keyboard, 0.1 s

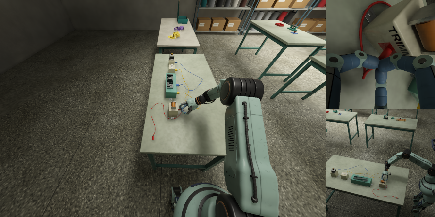R 140 693 542, -70 71 7, -27 -35 90, 1, tips 0 -11 132, 4 2 129, -9 6 133. Base. Camera 736, 0 78 63, 100 0 0

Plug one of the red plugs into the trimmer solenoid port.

> x1
